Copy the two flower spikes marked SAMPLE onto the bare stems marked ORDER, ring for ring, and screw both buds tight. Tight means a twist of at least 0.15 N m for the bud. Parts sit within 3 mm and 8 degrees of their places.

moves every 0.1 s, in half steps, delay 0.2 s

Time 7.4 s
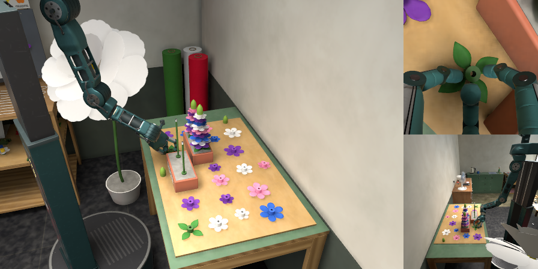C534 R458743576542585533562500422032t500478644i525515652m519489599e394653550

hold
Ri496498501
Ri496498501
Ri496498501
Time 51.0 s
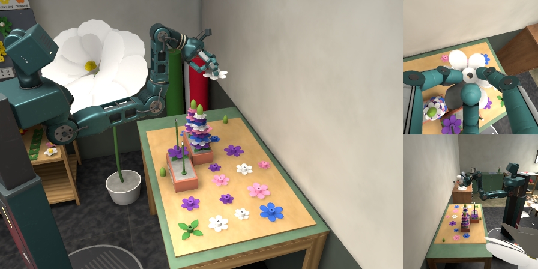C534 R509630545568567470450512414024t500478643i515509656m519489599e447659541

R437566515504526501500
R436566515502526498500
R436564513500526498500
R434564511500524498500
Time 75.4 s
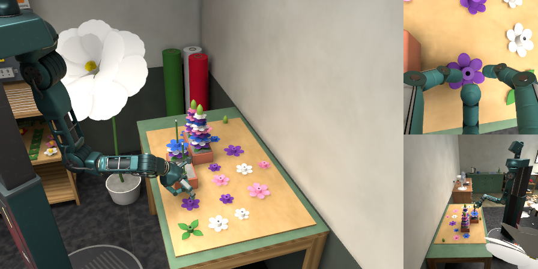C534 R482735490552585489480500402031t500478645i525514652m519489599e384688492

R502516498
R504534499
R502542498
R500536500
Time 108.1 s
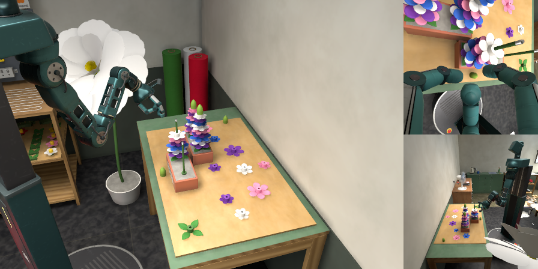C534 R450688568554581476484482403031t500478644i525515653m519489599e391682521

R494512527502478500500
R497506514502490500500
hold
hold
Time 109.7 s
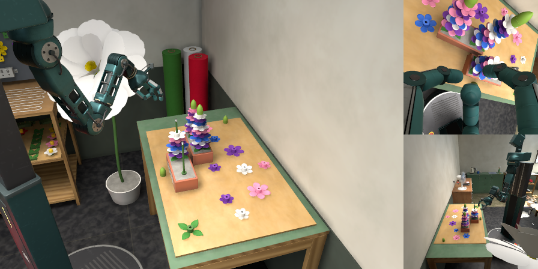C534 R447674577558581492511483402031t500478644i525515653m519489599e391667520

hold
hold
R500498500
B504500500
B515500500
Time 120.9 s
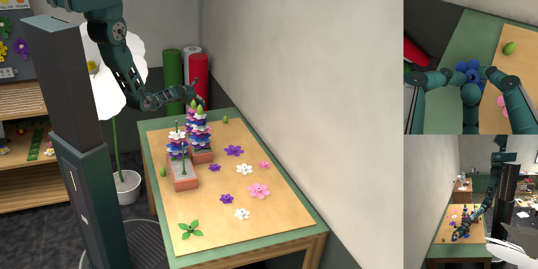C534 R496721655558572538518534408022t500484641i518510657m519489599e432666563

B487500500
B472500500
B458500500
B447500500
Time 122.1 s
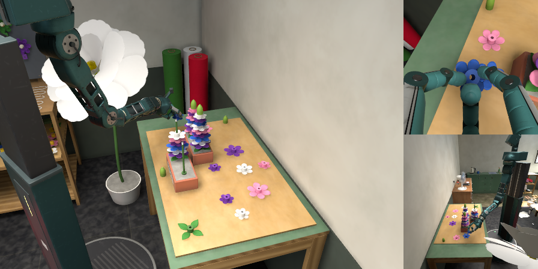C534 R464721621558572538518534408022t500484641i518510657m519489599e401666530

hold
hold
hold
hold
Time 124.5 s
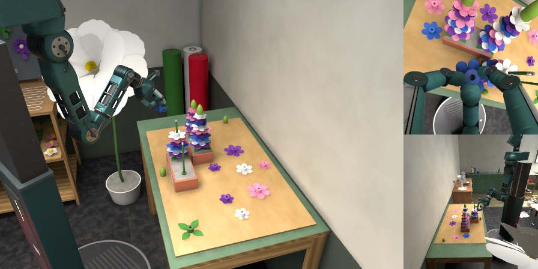C534 R453679572555583504507500400022t500484641i518510657m519489599e389670510

R571496423500552498500
R554526448498538498500
R528538475498518498500
R510528492
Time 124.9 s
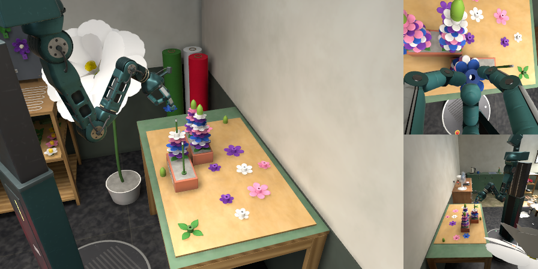C534 R463670555553584488475501403022t500484641i518510657m519489599e395669513

R502510498500502500500
hold
R500500502500500500500
hold
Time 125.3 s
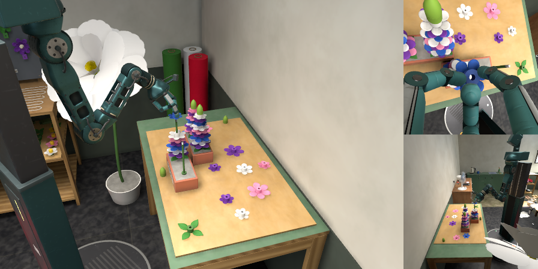C534 R469676549552583480463501407022t500484641i518510657m519489599e394670511

R502504500505500497500
R504508503509500494500
R504510501
R502508500
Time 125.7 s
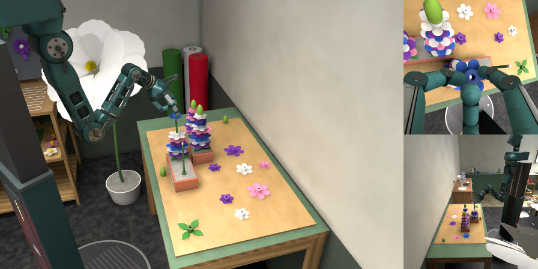C534 R469676550552583481463502407022t500484641i518510657m519489599e393670510

R502508500
R500510502
R500512500
R498512500
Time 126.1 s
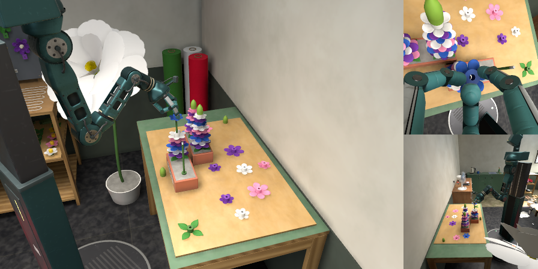C534 R470678550554583484463506407022t500484641i518510657m519489599e391670509

hold
R500502500
hold
hold
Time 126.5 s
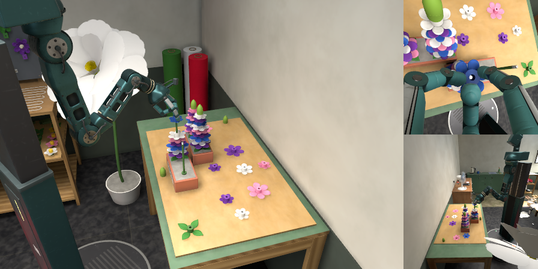C534 R469680550554583484463506407022t500484641i518510657m519489599e390670508

R500502500
R500504500
R500506500
R500510500
R500512500
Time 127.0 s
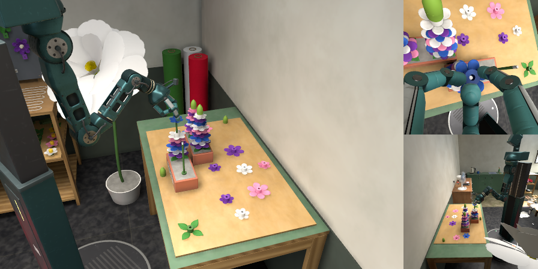C534 R469681550554583484463506407022t500484641i518510657m519489599e390670507

R498512498
R498510500
R500508500
R500506500
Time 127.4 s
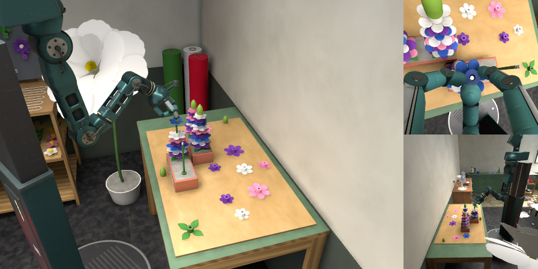C534 R469682550554583484463506407022t500484641i518510657m519489599e389671507

hold
hold
hold
R500524502498500500500
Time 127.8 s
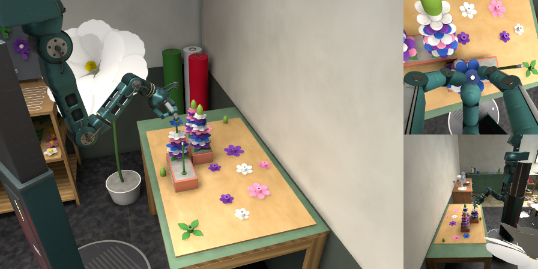C534 R469684550554583484463506407022t500484641i518510657m519489599e388671506

R500548502496500499500
R500558502494500499500
R500548502494500499500
R500530502
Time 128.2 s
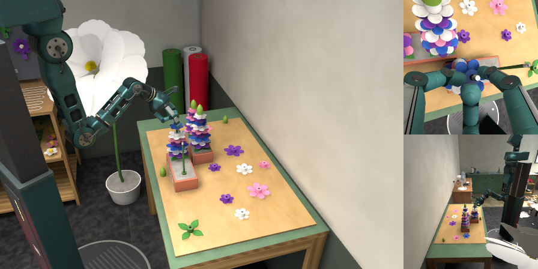C534 R469690550554582482463504407022t500484641i518510657m519489599e387671505

hold
hold
hold
Rt500492503i504502500
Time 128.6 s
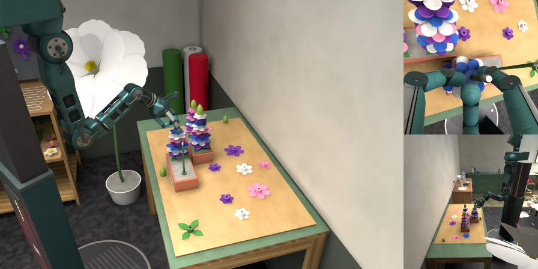C534 R469695550555581480463502407022t500484641i518510657m519489599e385671504

Rt500490504
Ri504502500
Rt500497502i504502500
Rt500502500i504502499
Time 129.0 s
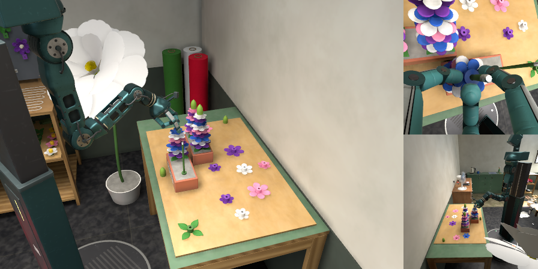C534 R469696550554582480463502407027t500478643i520511657m519489599e385671503

Rt500506498i504502499
Ri504502499
Rt500502500i504502499
Rt500499501i504502499
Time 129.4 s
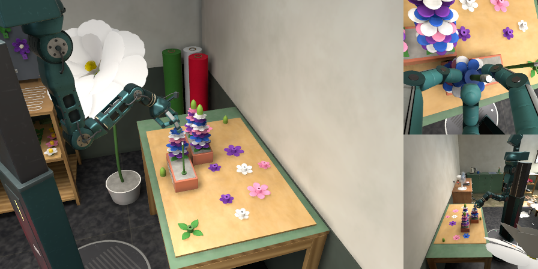C534 R469696550554582480463502407031t500479644i524514656m519489599e385671503

hold
Ri501501499
Ri499500499
R498496500i499499499
R486480499i498499498
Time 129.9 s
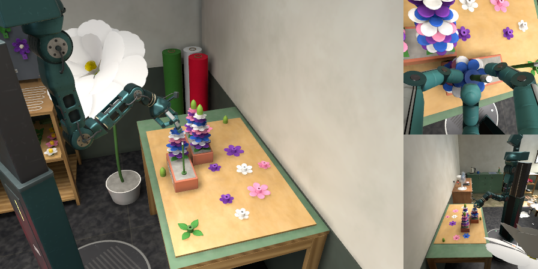C534 R469696550555582480463502407033t500479644i528516655m519489599e385671503

R476458495502498502500
R480430488503490505500
R493408482505484507500
R521402478505474505500
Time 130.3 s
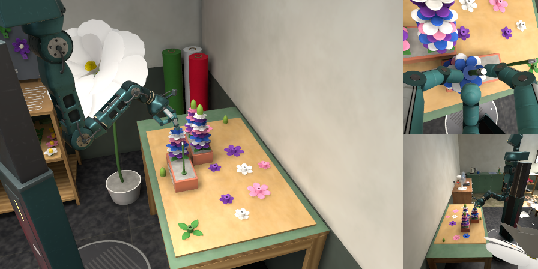C534 R467691550554582481464503407032t500479644i526515653m519489599e385671503

R548406475506466501500
R569414471504464493500
R578424469500464488500
R583438466501468486500
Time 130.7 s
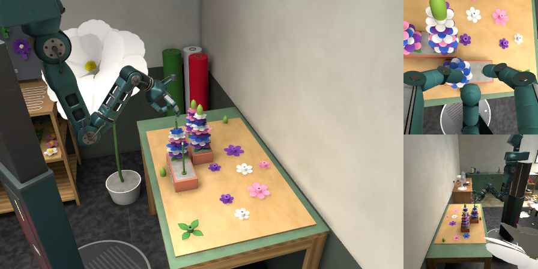C534 R468675546554584492477505403032t500479644i526515653m519489599e394670508

R583452466503470486500
R571474472502476490500
R555490481501484494500
R530498492502492498500
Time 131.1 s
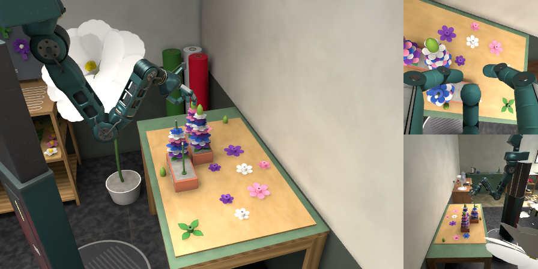C534 R487659539561578509505508400032t500479644i526515653m519489599e411666508

hold
hold
hold
hold
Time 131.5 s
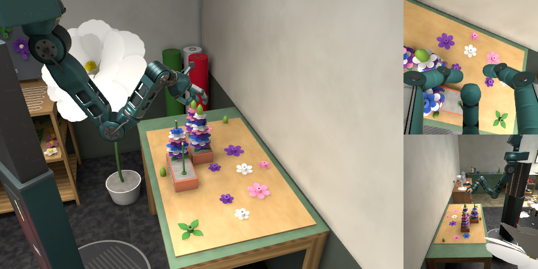C534 R495657537562577515513509401032t500479644i526515653m519489599e417664506

hold
hold
R500502502
hold
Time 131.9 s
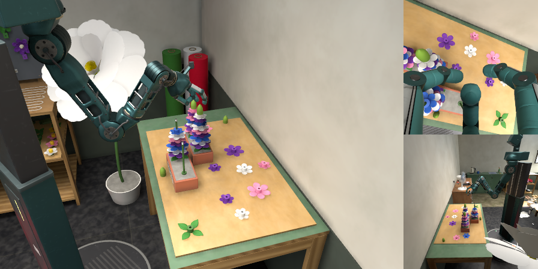C534 R494657537562577515513509401032t500479644i526515653m519489599e417664506

hold
hold
hold
R500508498e500506500
R500520500e500520500
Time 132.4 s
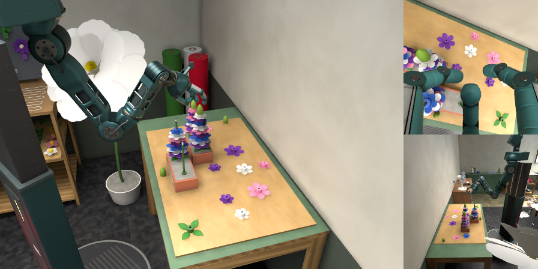C534 R494658537562577515513509401032t500479644i526515653m519489599e417664506

R500534500e502534500
R500544500e500544500
R500554500e494548499
R500554500e494546499
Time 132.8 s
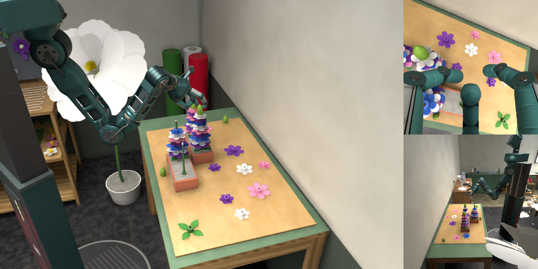C534 R494663537562577515513509401032t500479644i526515653m519489599e416668506

R500546500e498544500
R500542500e502542500
R500544500e500544500
R500544500e500544500
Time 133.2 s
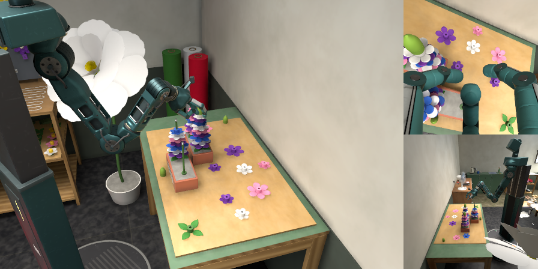C534 R494673537562577515513509401032t500479644i526515653m519489599e415677505

R500542500e502542500
R500540500e502542500
R500544500e500544500
R500544500e500544500
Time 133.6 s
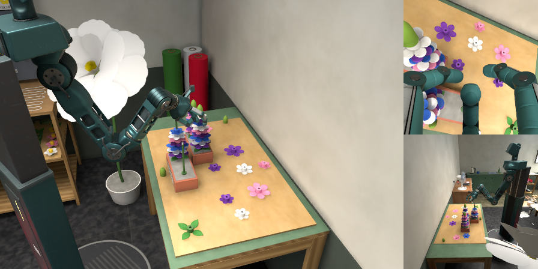C534 R494683537562577515513509401032t500479644i526515653m519489599e415686505

R500540500e502542500
R500530500e508538502
R500518500e510526502
hold
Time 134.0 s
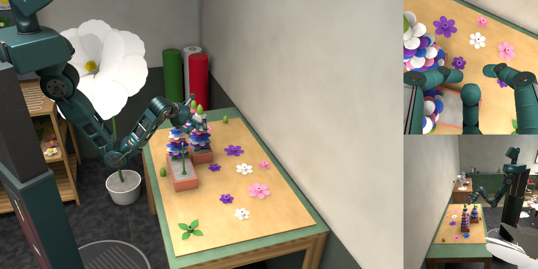C534 R494691537562577515513509401032t500479644i526515653m519489599e415695505

hold
hold
hold
hold
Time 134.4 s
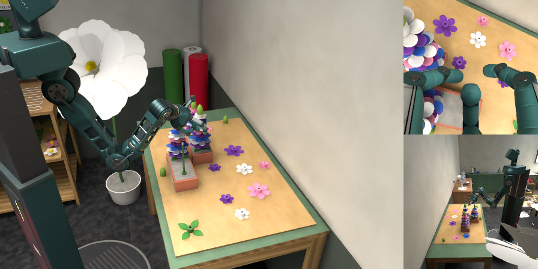C534 R494692537562577515513509401032t500479644i526515653m519489599e417699506

R520504494500492498500
R539512488500480498500
R558528485502468498500
R568548489502456498500
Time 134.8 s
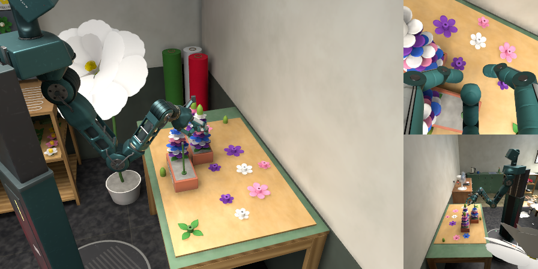C534 R497693537562576517517509402032t500479644i526515653m519489599e417698505

R566574499503448496500
R552594513505444497500
R532604523509448498500
R515606528511454498500
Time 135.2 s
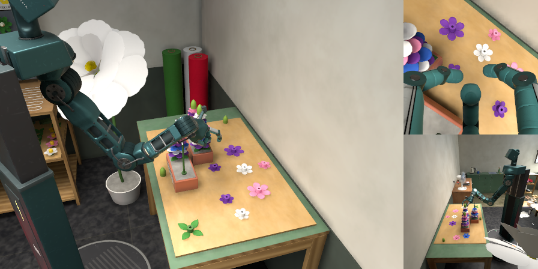C534 R510705536554575538547510412032t500479644i526515653m519489599e426694501

R501602527510464500500
R491594523510472500500
R489576514508484500500
R491556506504492499500
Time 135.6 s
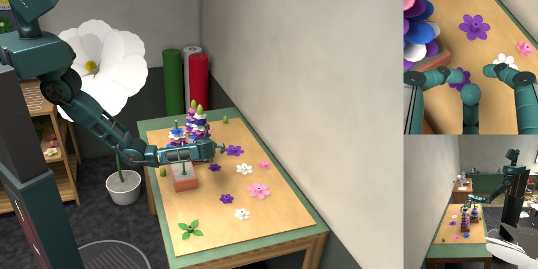C534 R512726542540571558571516432032t500479644i526515653m519489599e435688499

R496530501
R498512500
hold
hold
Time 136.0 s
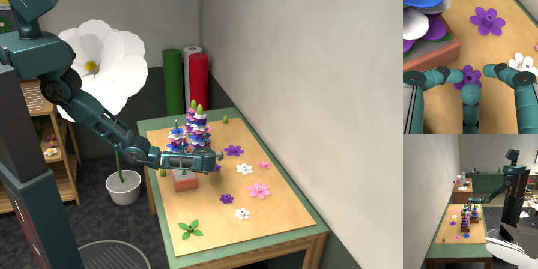C534 R510736543537569563575517436032t500479644i526515653m519489599e438686499

R502518502
R504536503
R504542503500500502500
R502536500
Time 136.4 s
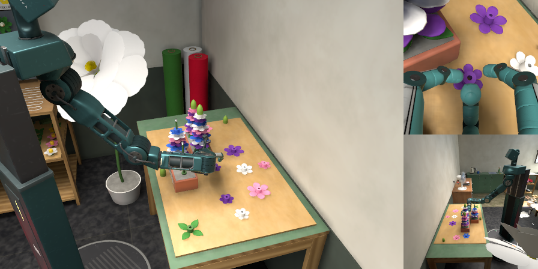C534 R510738544537569562575517436032t500479644i526515653m519489599e438686499

R500522500
hold
hold
hold
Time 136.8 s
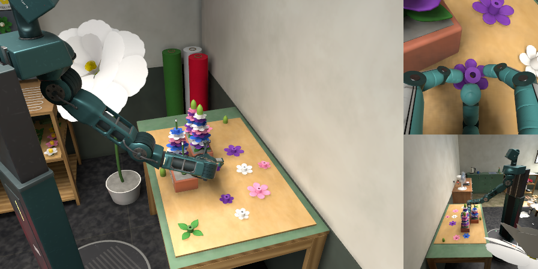C534 R511744544536569562575518436032t500479644i526515653m519489599e442682499

Rt500501500i495497500
Ri496498501
Ri496498501
Ri496498501
Ri496498501
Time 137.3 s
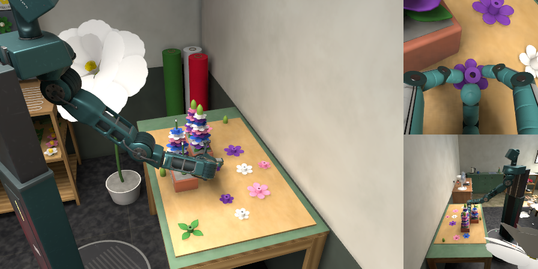C534 R511744544537569562575518436030t500479644i524514653m519489599e442682499

Ri496498501
Ri496498501
Ri495497500
Ri494497499
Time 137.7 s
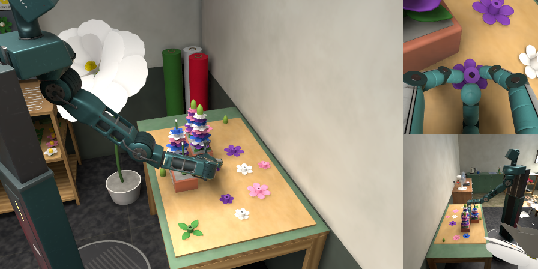C534 R511744544537569562575518436027t500480644i520512655m519489599e442682499

Rt500501500i493496499
Rt500503498i493496498
hold
R500498500t500502498
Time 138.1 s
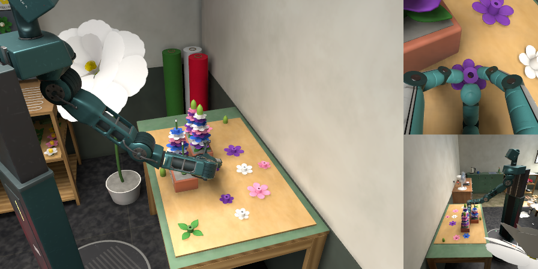C534 R511744544537569562575518436024t500479644i517510656m519489599e442682499

R506480499498502500500t500502498
R513458497498506500500
R519434490494514501500
R522416480490522500500
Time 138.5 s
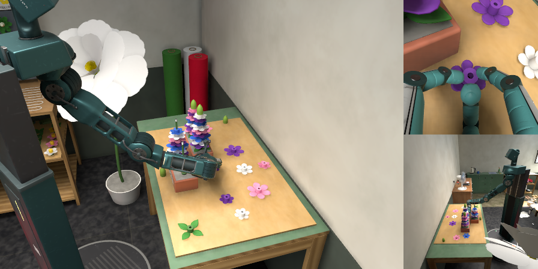C534 R511744544537569562575518436023t500480643i516509656m519489599e442682499

R519404475488532500500
R513398474488542498500
R502392478488550498500
R487384485493556496500
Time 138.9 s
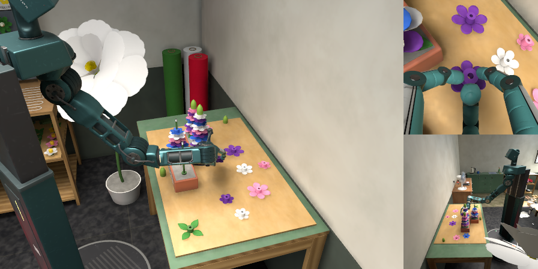C534 R516727540545573551564513424023t500480643i516509656m519489599e435688499

R466382495497560495500
R447386508501560494500
R433394519504558493500
R423402527504558491500
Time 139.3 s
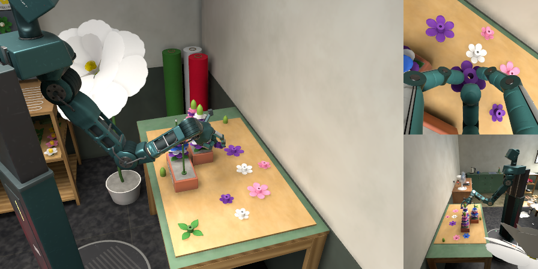C534 R514704536562575525531506405023t500480643i516509656m519489599e426694503

R418412532504558491500
R418424532506560491500
R418438532508562491500
R415450536508562491500
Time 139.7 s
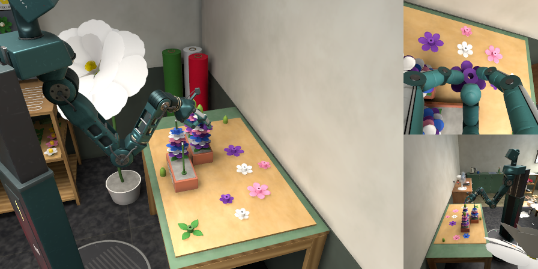C534 R501685539570571502495508400023t500480643i516509656m519489599e419697512

R411470537507556493500
R407490536507550495500
R423510529505536497500
R449524518501522496500
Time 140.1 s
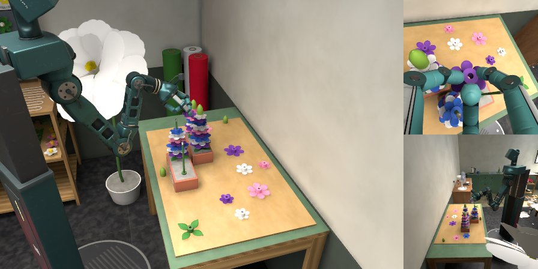C534 R481673546569567473451516414023t500480642i516509656m519489599e412696528

R476526505498510498500
R494514501
R500504500
hold
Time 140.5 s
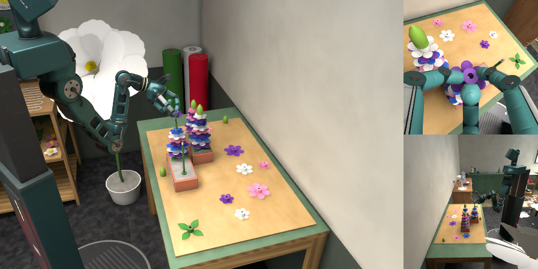C534 R469676550565566463437519424023t500480642i516509656m519489599e402698531

hold
R502504498494500499500
R503508495488500500500
R501510496
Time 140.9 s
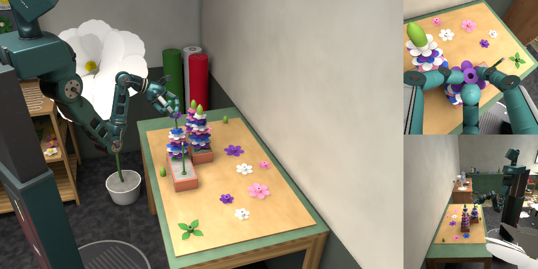C534 R469677550565566462437518425023t500480642i516509656m519489599e402698531

R500510498
R500510500
R500510500
R500510500
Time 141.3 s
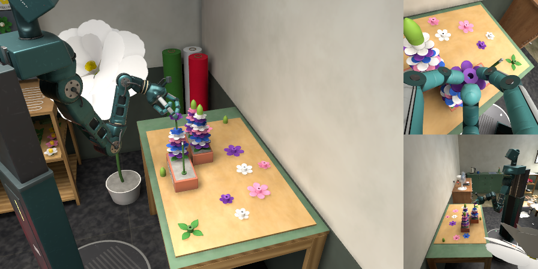C534 R469678550565564459437514424023t500480642i516509656m519489599e401699530

R500510500
R500508500
hold
hold
